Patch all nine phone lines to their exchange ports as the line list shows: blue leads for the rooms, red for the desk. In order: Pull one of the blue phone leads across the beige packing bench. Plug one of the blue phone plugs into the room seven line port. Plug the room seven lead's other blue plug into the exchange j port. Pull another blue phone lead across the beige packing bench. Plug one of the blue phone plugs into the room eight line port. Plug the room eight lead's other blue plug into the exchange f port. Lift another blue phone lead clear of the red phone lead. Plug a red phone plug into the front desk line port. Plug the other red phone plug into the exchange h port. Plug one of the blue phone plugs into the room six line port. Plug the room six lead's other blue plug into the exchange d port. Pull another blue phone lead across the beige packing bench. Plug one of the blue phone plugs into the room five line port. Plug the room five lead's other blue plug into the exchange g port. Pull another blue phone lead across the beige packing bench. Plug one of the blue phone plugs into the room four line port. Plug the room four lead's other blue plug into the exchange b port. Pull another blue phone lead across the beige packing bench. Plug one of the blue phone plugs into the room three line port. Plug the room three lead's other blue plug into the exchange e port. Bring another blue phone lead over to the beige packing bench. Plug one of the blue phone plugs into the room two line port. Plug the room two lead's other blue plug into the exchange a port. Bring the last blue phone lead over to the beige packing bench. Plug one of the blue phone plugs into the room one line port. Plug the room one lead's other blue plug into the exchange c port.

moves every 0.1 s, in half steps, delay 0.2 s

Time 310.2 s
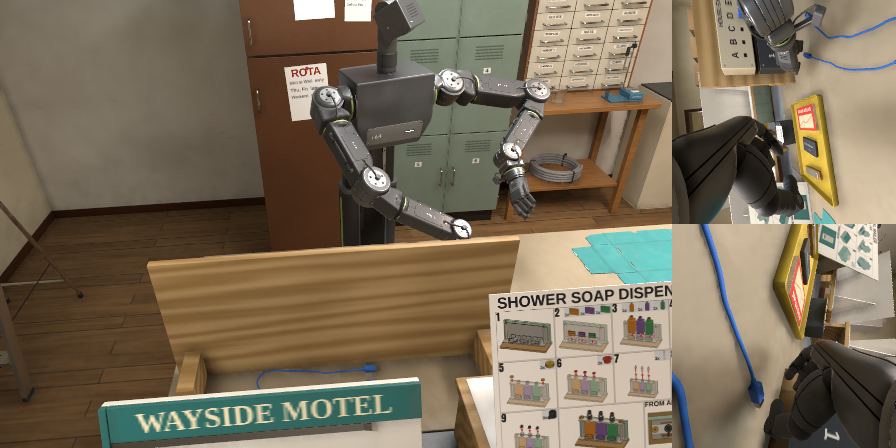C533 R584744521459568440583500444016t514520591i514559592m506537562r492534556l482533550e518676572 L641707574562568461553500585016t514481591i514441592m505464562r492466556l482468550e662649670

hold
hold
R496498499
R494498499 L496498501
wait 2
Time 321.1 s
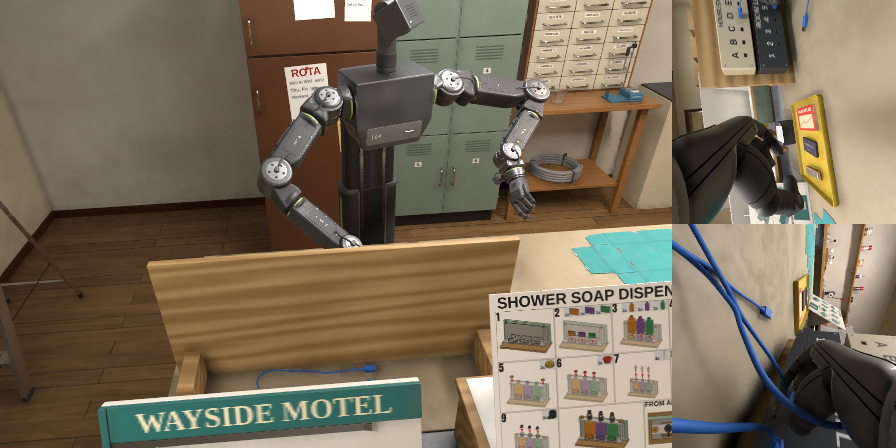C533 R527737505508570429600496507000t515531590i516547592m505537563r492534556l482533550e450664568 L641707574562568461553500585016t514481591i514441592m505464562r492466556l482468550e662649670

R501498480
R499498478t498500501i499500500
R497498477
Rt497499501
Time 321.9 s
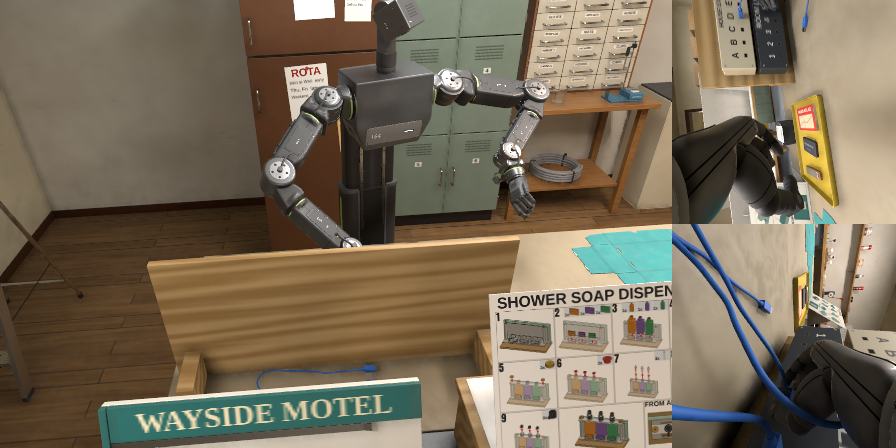C533 R528737503508570429600496507000t517532589i516547590m505537561r492534554l482533549e452665567 L641707574562568461553500585016t514481591i514441592m505464562r492466556l482468550e662649670

R497500490t499508496r500500498
R497500496t499504498i501496498r500500499 L498500498500500498500
R496498501t498497500i500503500m500500502r500500501l500500501
R495494507t498492501i499508501
R496486518t498492502i499509502r500500502 L500500502
R497476540t498492502i499507502m500500502r500500502l500500501
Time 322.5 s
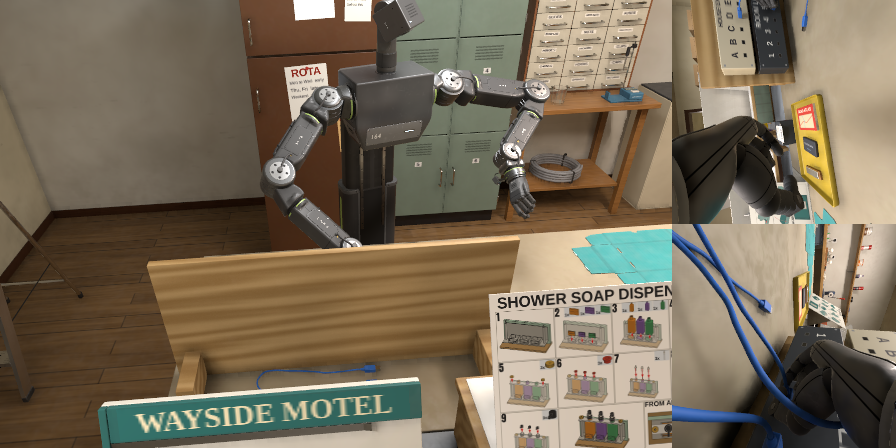C533 R528737503508570429600496507000t516531589i516547590m506537560r492534553l482534548e451664567 L641707574562568461553500585016t514481591i514441592m505464562r492466556l482468550e662649669

R496468564t499497501i499503501l500500501 L499498504
R493470588
R487472601500502498500t500498500i500502500e450476526
R468462597500512500500t500496500i500504500l500499501e441472535
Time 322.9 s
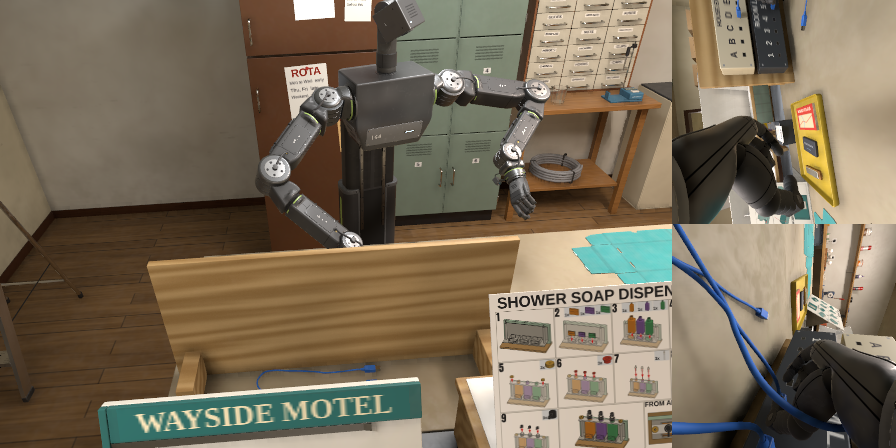C533 R527733510508570429600496507010t514523591i515556592m506537562r492534555l482534549e445661570 L641707574562568461553500585016t514481591i514441592m505464562r492466556l482468550e662649670

R444444580500524502500
R415428550499536504500
R398418523499544504500t500498499
R390416506498548504500t500499500
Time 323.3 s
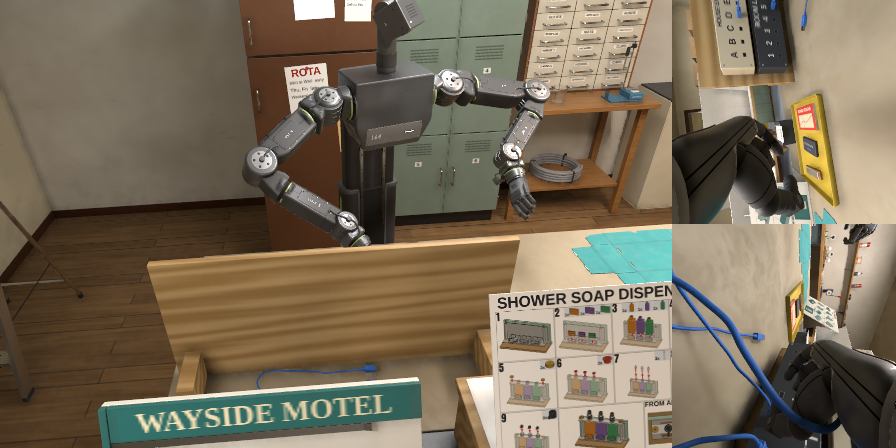C533 R521726525501570428600496498015t514520591i514559592m506537562r492534555l482533550e434655576 L641707574562568461553500585016t514481591i514441592m505464562r492466556l482468550e662649670

R395420499497546506500
R418436498498538504500t500501500
R442456499499528504500
R468476500
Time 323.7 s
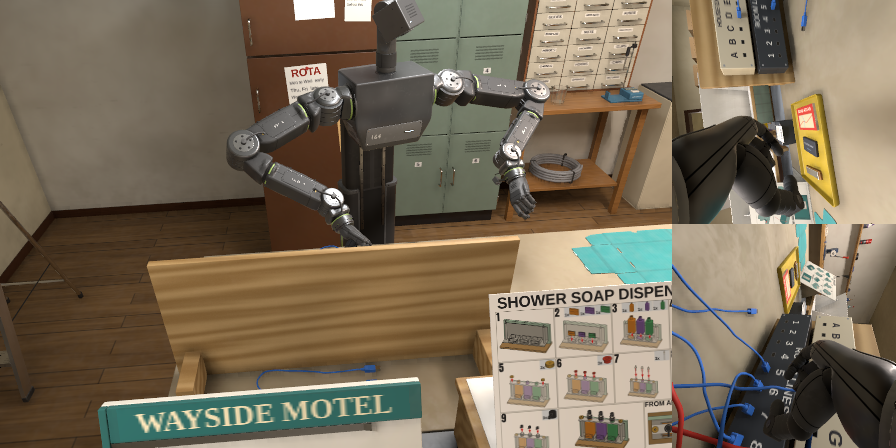C533 R502712526480569430596499472017t514519591i514560592m506537562r492534555l482533550e424646586 L641707574562568461553500585016t514481591i514441592m505464562r492466556l482468550e662649670

hold
hold
hold
hold
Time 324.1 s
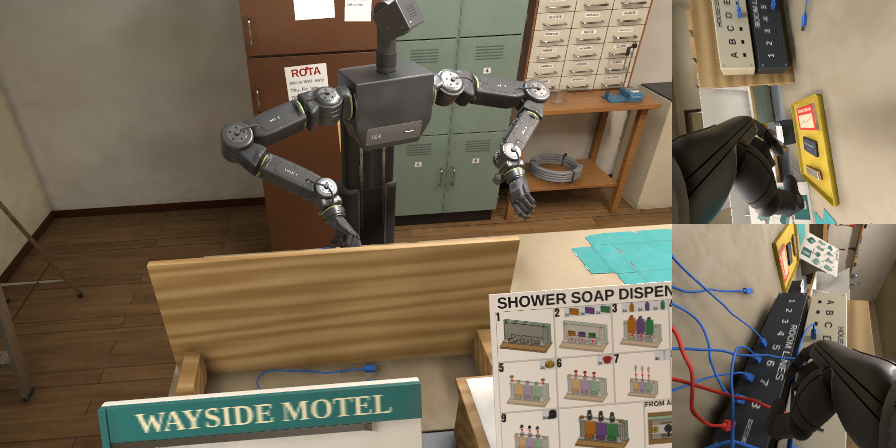C533 R496707526473568432593500463016t514520590i514560592m506537562r492534555l482533550e423645588 L641707574562568461553500585016t514481591i514441592m505464562r492466556l482468550e662649670

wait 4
B500498495
B499493482
L498498502 B497487464
B496481449
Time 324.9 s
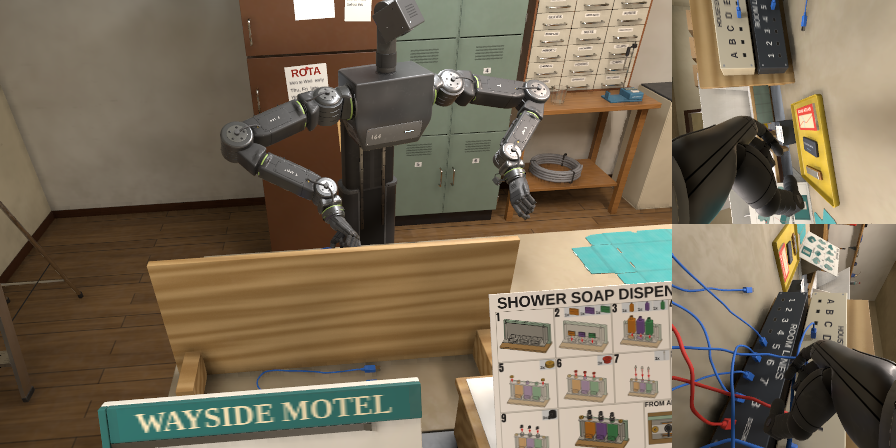C533 R495707527472568432592500462016t514520590i514560592m506537562r492534555l482533550e420645590 L640708572562568461554500584016t514481591i514441592m505464562r492466556l482468550e661649667

R490500501 B495478440
B495478440
B496481447
L505500505 B498486461
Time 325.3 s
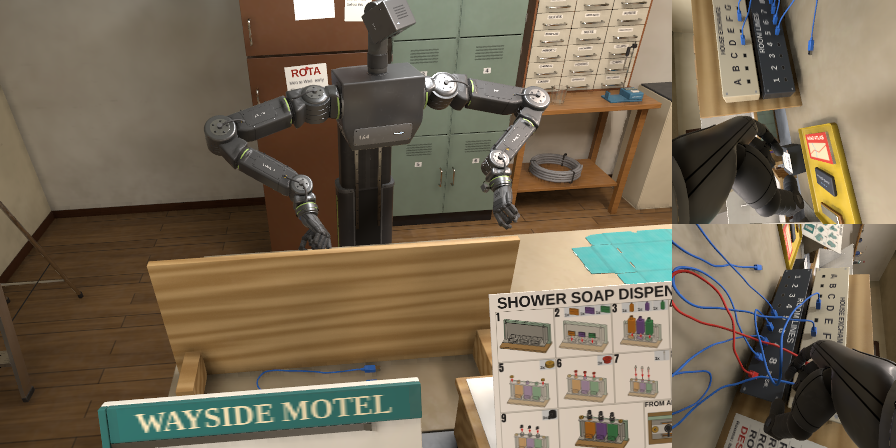C533 R465708533462568438586500448016t514520590i514560592m506537562r492534555l482533550e401645609 L616707556555568452566500575016t514481591i514441592m505464562r492466556l482468550e652649645

B499493479
hold
hold
hold
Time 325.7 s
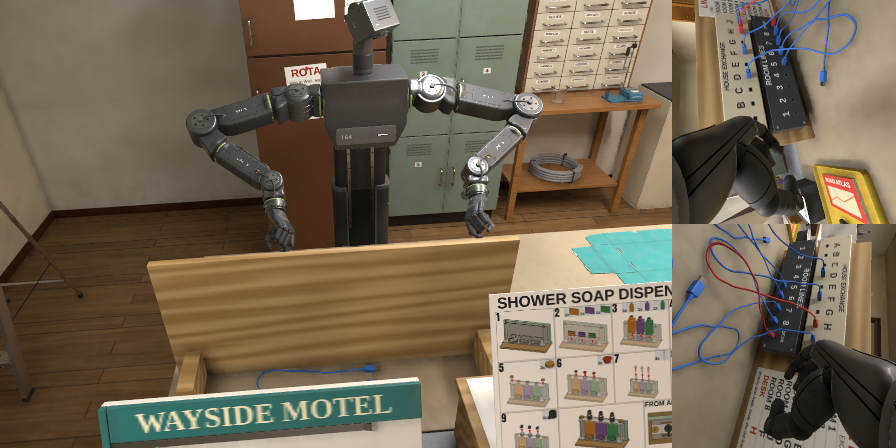C533 R448708539457569441580499440016t514520590i514560592m506537562r492534555l482533550e393645618 L600707548551568447573499568016t514481591i514441592m505464562r492466556l482468550e646649635

hold
hold
L482508502500498500500
L466522502500494500500
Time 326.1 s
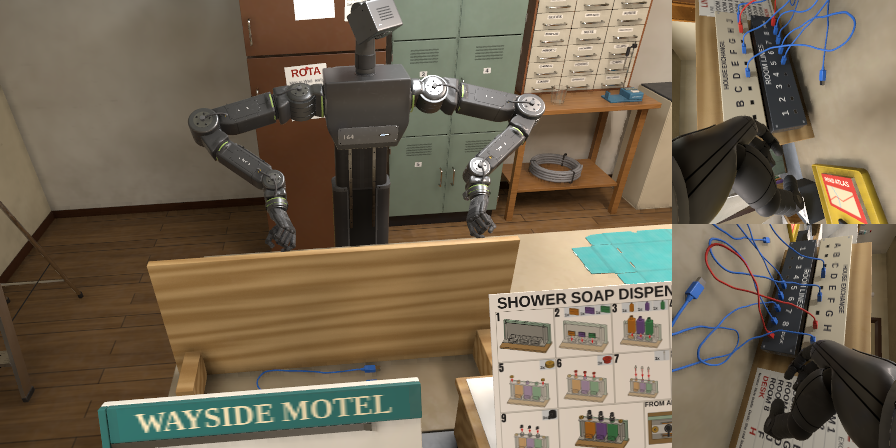C533 R449707539457568441580500440016t514520590i514560592m506537562r492534555l482533550e394645618 L601707548550568447573500568016t514481591i514441592m505464562r492466556l482468550e646649635

L433546502500488500500
L405566502500482500500
L381580503500478500500
L369584504500476500500
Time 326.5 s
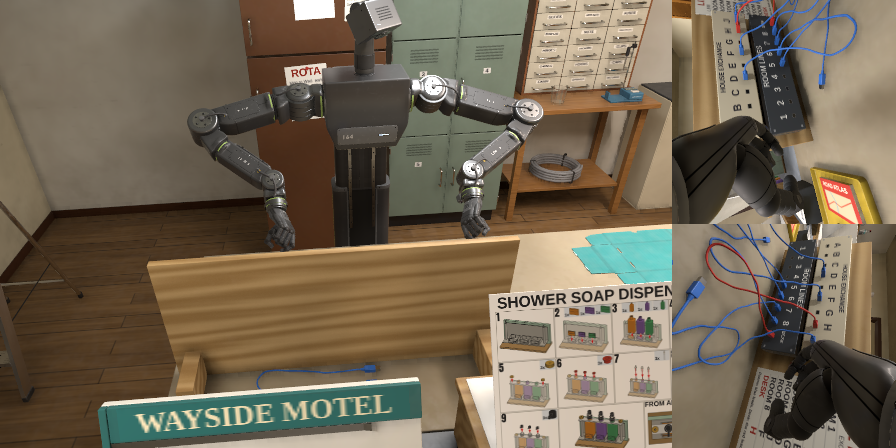C533 R449707539457568441580500440016t514520590i514560592m506537562r492534555l482533550e394645618 L594712548553568449570500572016t514481591i514441592m505464562r492466556l482468550e642659628

L362586505500476500500e385626421
L365588503500476500500e369620435
L370584494498478500500e357622468
L381578481498480500500e353620498
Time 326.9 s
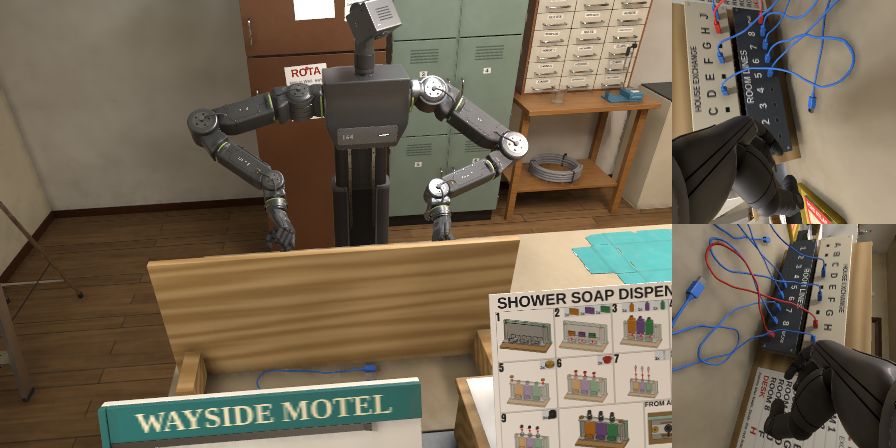C533 R449707539457568441580500440016t514520590i514560592m506537562r492534555l482533550e394645618 L572727548559568457559500581016t514480591i514441592m505464562r492466556l482468550e624681614

L415562457500486500500e370594510
L450544435500490500500e396562507
L480526421e426530495
L496514417e450510480
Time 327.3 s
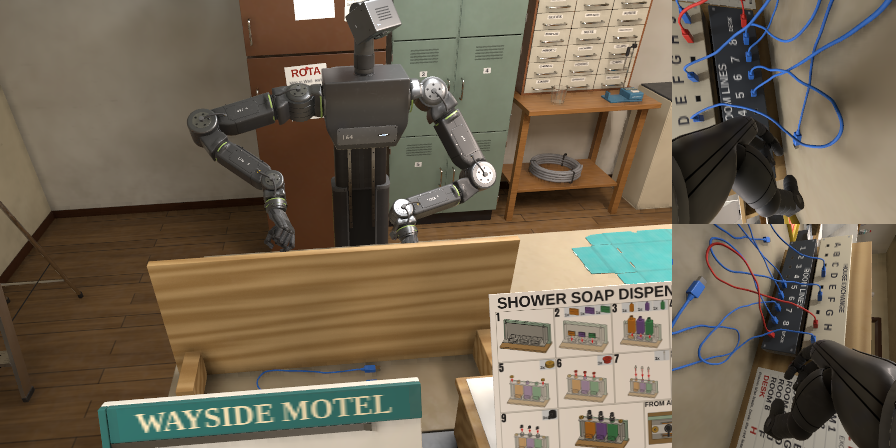C533 R448707539457568441580500440016t514520590i514560592m506537562r492534555l482533550e393645618 L553740543564568464549499587016t514481591i514441592m505464562r492466556l482468550e601698614

L506508418e466494467
L508506422
L508502437
L506502456
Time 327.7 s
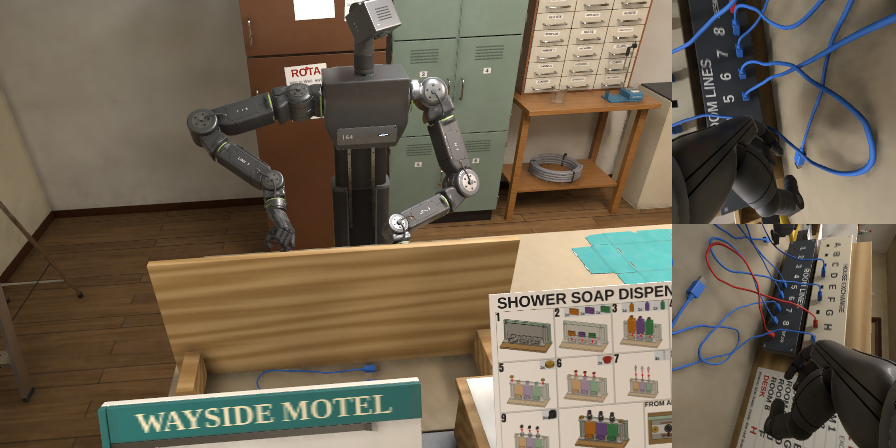C533 R449707539457568441580500440016t514520590i514560592m506537562r492534555l482533550e394645618 L552743529565568466547499588016t514481591i514441592m505464562r492466556l482468550e593698609

L505498476
hold
L504498497
hold
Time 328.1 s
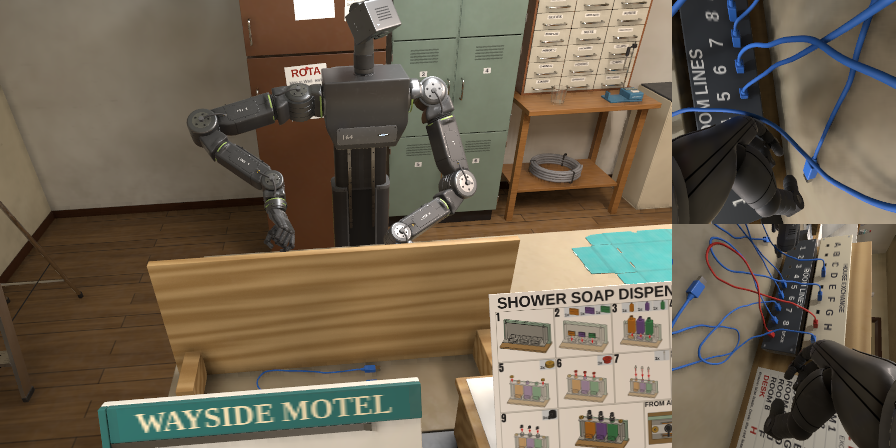C533 R448707539457568441580500440016t514520590i514560592m506537562r492534555l482533550e393645618 L552744522565568465548499588016t514481591i514441592m505464562r492466556l482468550e591697606

hold
hold
L506504501500502500500
L510512499500504500500
L517526496500508502500
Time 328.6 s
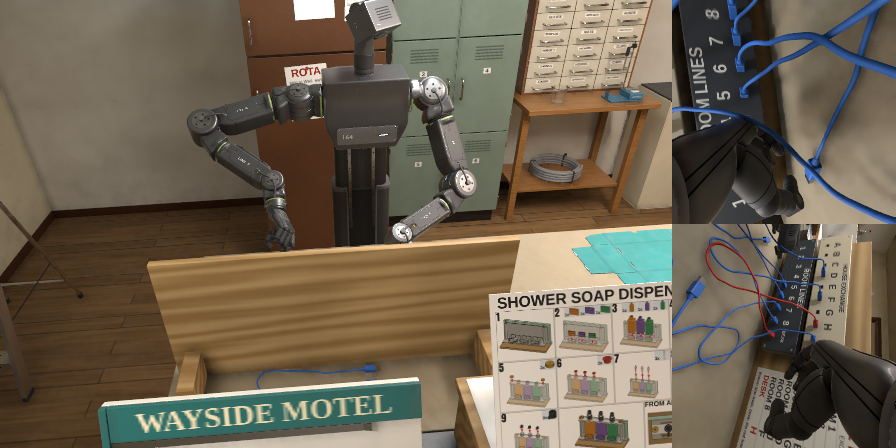C533 R448707539457568441580500440016t514520590i514560592m506537562r492534555l482533550e393645618 L552744521564568465548500588016t514481591i514441592m505464562r492466556l482468550e591697606

L521536495500510502500
L519540496
L512536500
L506526501500502500500
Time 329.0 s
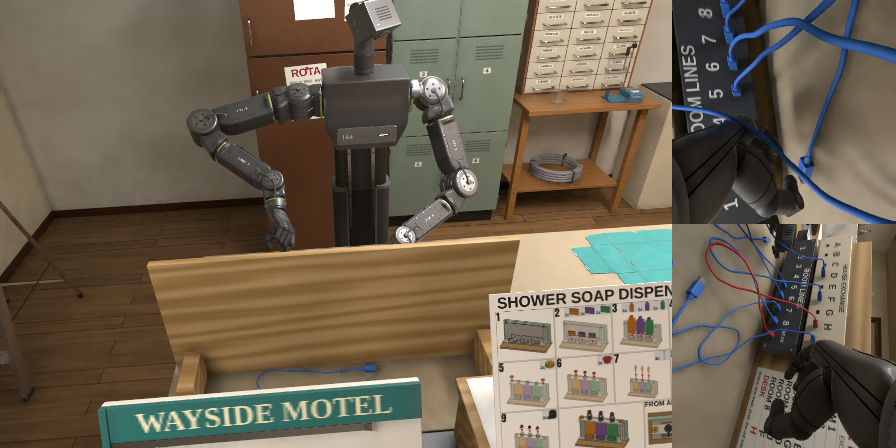C533 R449707539457568441580500440016t514520590i514560592m506537562r492534555l482533550e393645618 L555749520562568462552500585016t514481591i514441592m505464562r492466556l482468550e592697607

L502516502
L500508502
hold
hold
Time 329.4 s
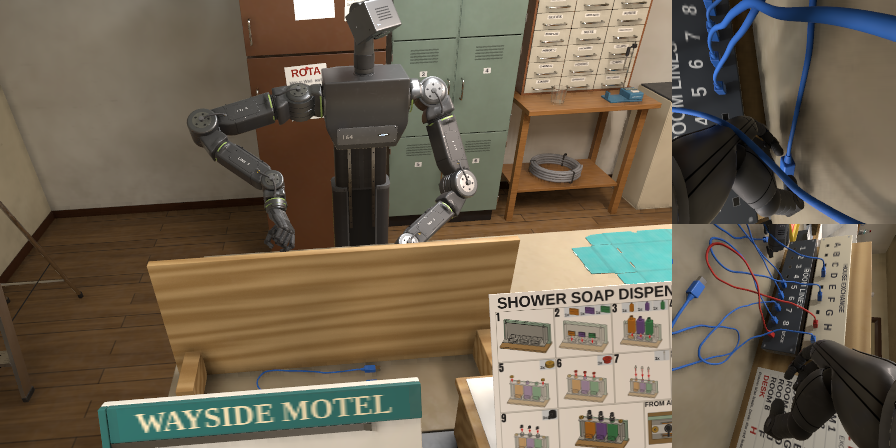C533 R448707539457568441580500440016t514520590i514560592m506537562r492534555l482533550e393645618 L556753520562568461553500585016t514481591i514441592m505464562r492466556l482468550e591698607

hold
Lt500497500i500503500
Lt501495500i501505500
hold
Li501505500
Li500505500
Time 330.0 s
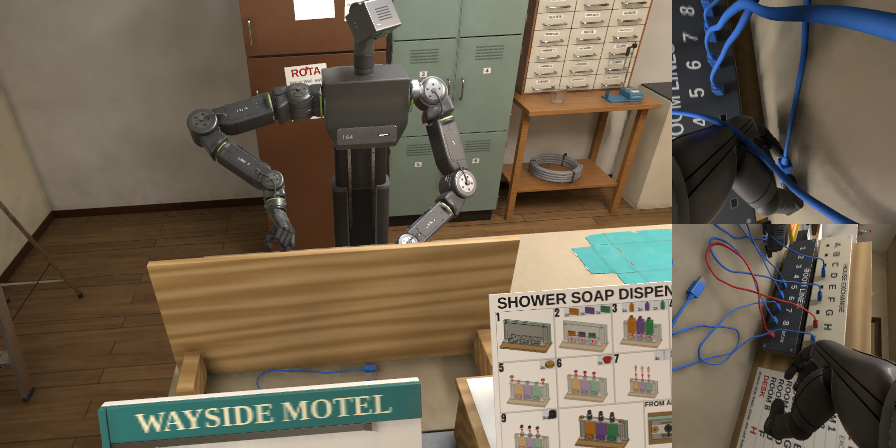C533 R448707539457568441580500440016t514520590i514560592m506537562r492534555l482533550e393645618 L556753520562568461553500585011t514478591i514444592m505464562r492466556l482468550e591698607

Lt500498500i500505500
Lt500498500i500505500
Lt500497500
Lt501497498i501504498
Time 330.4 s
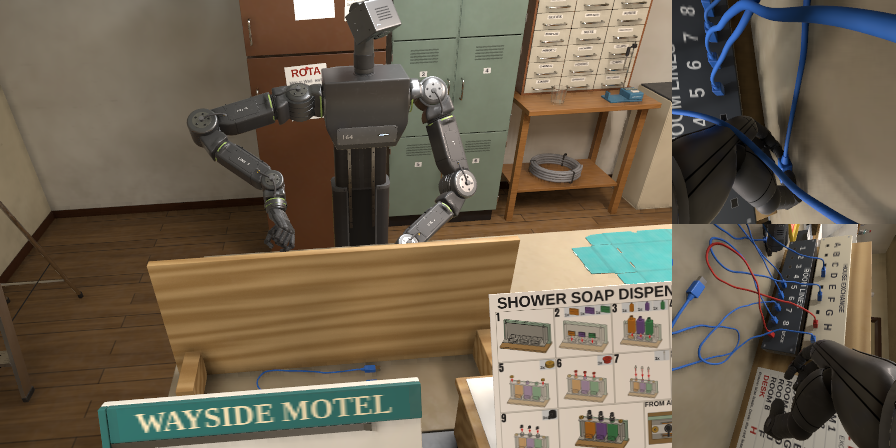C533 R448707539457568441580500440016t514520590i514560592m506537562r492534555l482533550e394645618 L556753520562568461553500585006t514475591i515449592m505464562r492466556l482468550e591698607

Lt502488494i503512493m500500498r500500498l500499499
Lt503480489i505519487m500500497l500500498
Lt502481489i502519487r500500497
Lt503479487i500520486m500500497l501500498
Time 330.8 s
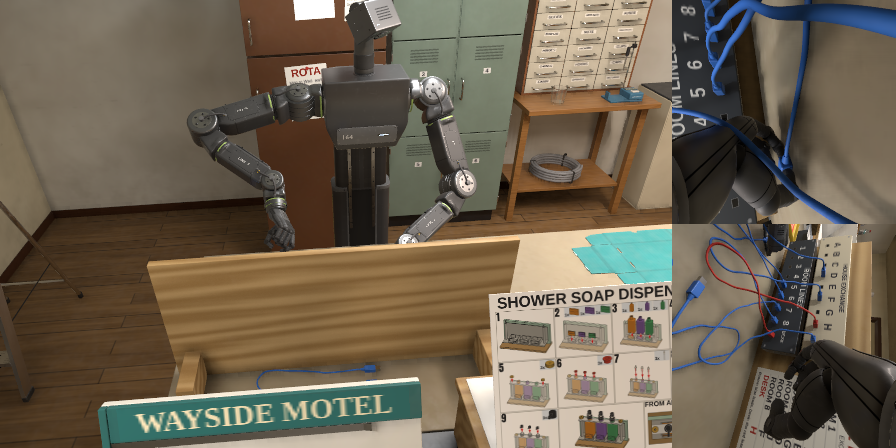C533 R449707539457568441580500440016t514520590i514560592m506537562r492534555l482533550e394645618 L556752519562568461553500585004t515474590i520451591m505463561r492466554l482467549e591698607

Lt503480488i503519487m500500497r500500498l501500498
Lt503481488r500500498
Lt503481488m500500497r500500498l500500498
Lt503482490i504517489r500500498l500500498
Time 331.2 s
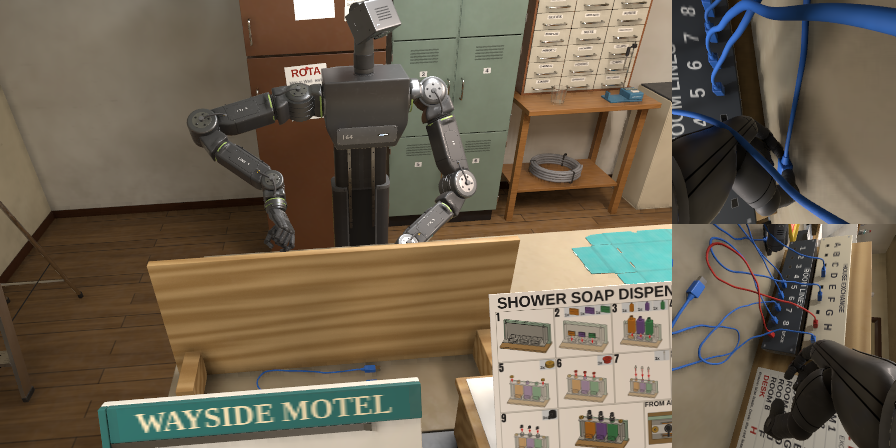C533 R448707539457568441580500440016t514520590i514560592m506537562r492534555l482533550e394645618 L556753520562568461553500585004t514474591i515450592m505463557r492467552l483467547e591698607

Lt502484491i503516490m500500498r500500498
L502498502t502485492i503515491m500500498r500500498l500499498
L502490502t502486492
L501480506i502514492m500499498r500499498
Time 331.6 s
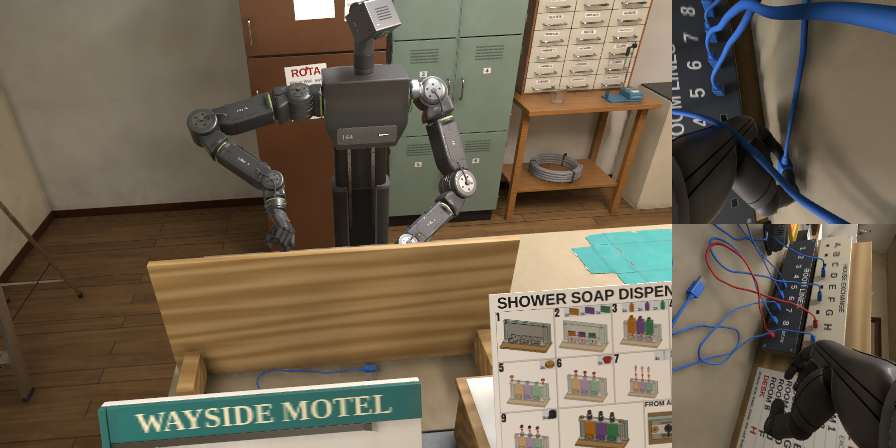C533 R448707539457568441580500440016t514520590i514560592m506537562r492534555l482533550e394645618 L556753520562568461553500585004t514474591i516451592m505463555r492467550l482467544e591698607

L501468522t501491495i501510494l500499499
L500460544t501494497i501507496
L499464568t501492497i501508496r499499499e540504531
L498470582t501490496i502510495l500499500e542506538
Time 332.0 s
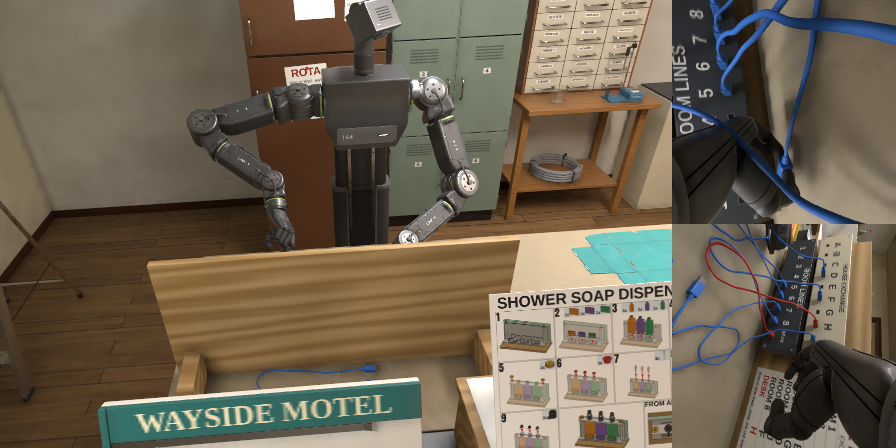C533 R448707539457568441580500440016t514520590i514560592m506537562r492534555l482533550e393645618 L556749523562568461553500585005t514474590i515451592m505462553r492466548l482466543e594698609

L494476592500502500500t501488495i502512494r499499500e539508543
L490468595500504500500t502487494i503513493r500499500e535506545
L477442586500510500500t502485493i503514491e532502536
L460414574500518500500t502484492i503515490r500499499e516508536
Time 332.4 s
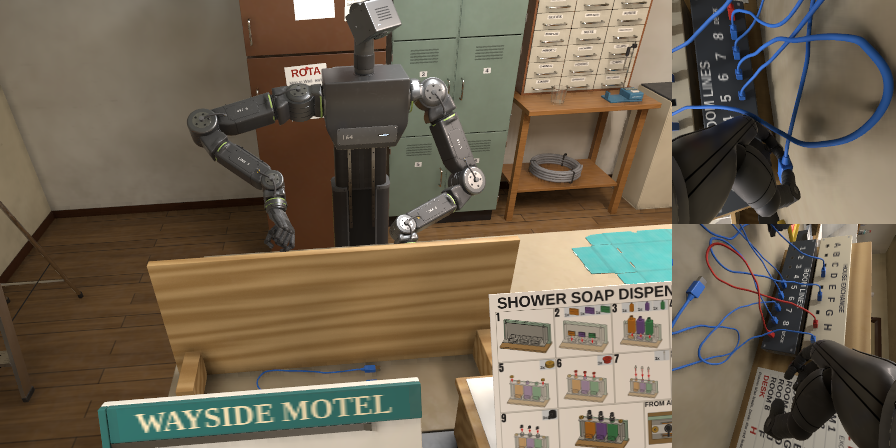C533 R449707539457568441580500440016t514520590i514560592m506537562r492534555l482533550e393645618 L554744538561568460554500584005t514474591i515451592m505462553r491465547l482465543e601699616

L442390547500530500500t502485492i503514491e490518533
L429378521500538500500t502486493e472520517
L416378493498546500500e467506478
L407384472498552500500i502513492
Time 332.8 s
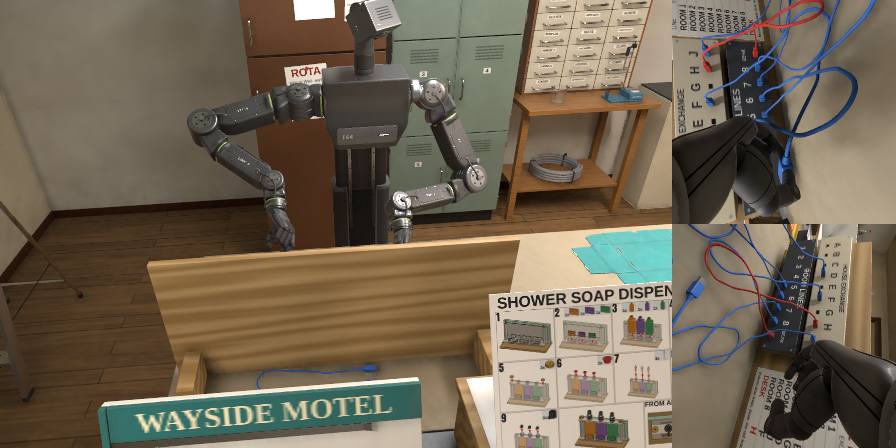C533 R449707539457568441580500440016t514520590i514560592m506537562r492534555l482533550e394645618 L545727547554569452567500575005t514474591i516451592m505462553r491464547l482465543e602701622

L403392457498556500500
L400400447500558500500t502487494e475450396
L399408439500558500500e474436390
L398420429500558500500t502485492i503515490
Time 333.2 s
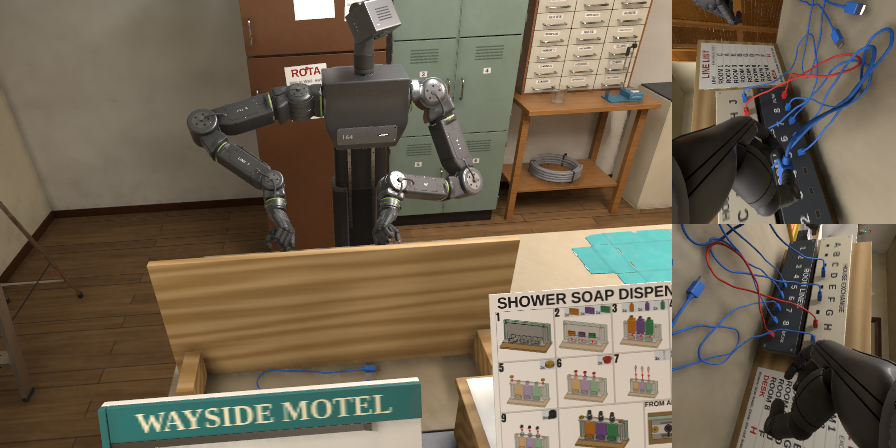C533 R448707539457568441580500440016t514520590i514560592m506537562r492534555l482533550e394645618 L528708540537568437587500550005t514474591i516451592m505462553r491464547l482465543e597697609

L404444411500556502500t503478487i504520485
L412472398499552504500t503477486i504521484
L435500393499542504500i505521484
L459520396499530504500
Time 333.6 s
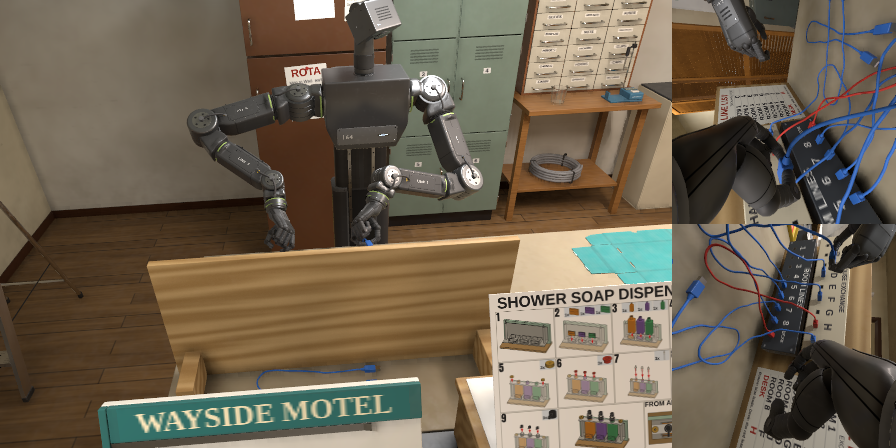C533 R448707539457568441580500440016t514520590i514560592m506537562r492534555l482533550e394645618 L510698525515568429598499519004t514474591i515451592m505462553r491464547l482465543e590686592

L481530411
L495530427
L503524448498502502500
L504516466
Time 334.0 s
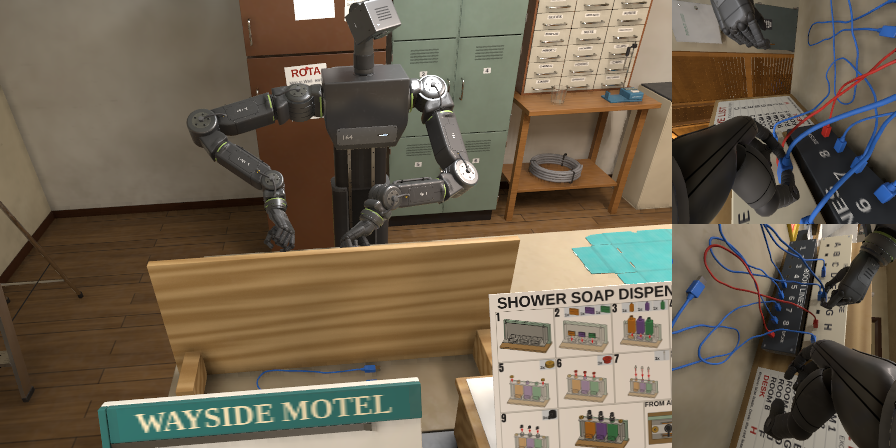C533 R449707539457568441580500440016t514520590i514560592m506537562r492534555l482533550e393645618 L504703508505569427600500506004t513474591i515451592m505462553r491464547l482465543e584679585

L504508482
Lt504478487i504520485
Lt503483490i503516489m500499499r500499499l500500499
Lt503488494i502512493
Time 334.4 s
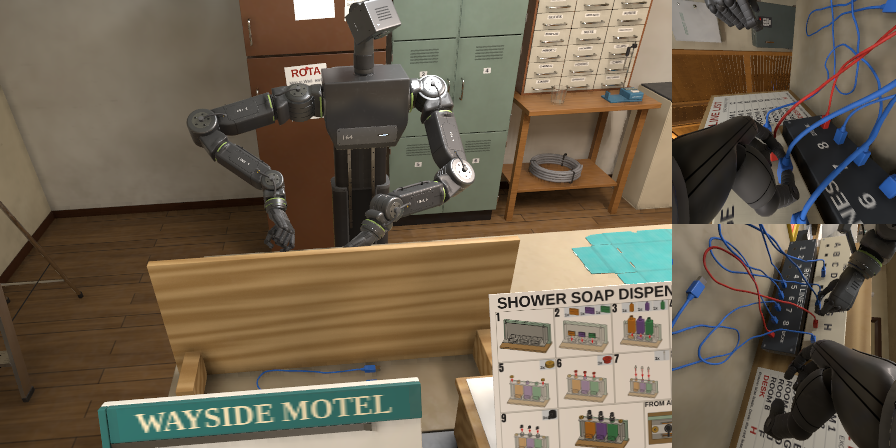C533 R448707539457568441580500440016t514520590i514560592m506537562r492534555l482533550e393645618 L504705504504568427600500506004t513474591i515451593m505462553r491464547l482465543e582678584

hold
hold
L502498500503500506500
L502498498509498511500
